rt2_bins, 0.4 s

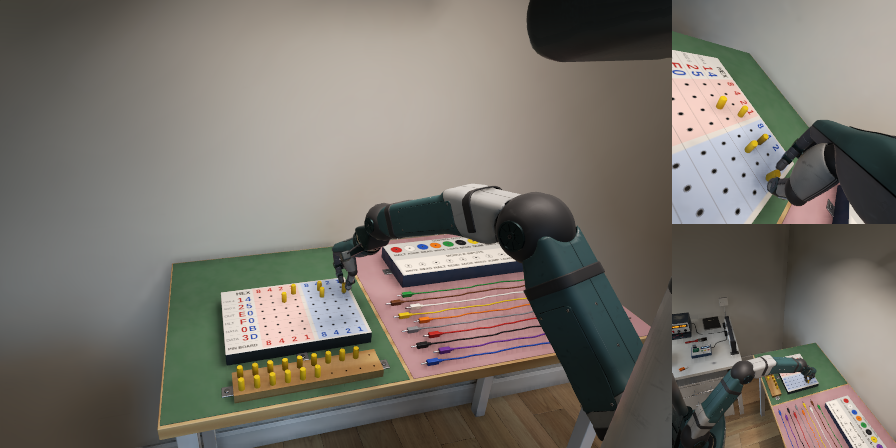R 656 338 66, 0 0 -100, 88 47 0, 6, tips 15 31 124, 16 61 125, 7 44 63. Camera -274 411 692, 89 -5 -45, -4 -100 3

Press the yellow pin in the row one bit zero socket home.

0 119 120 136 128 128 128 232 128 128 128 128 129 128 128 127 134
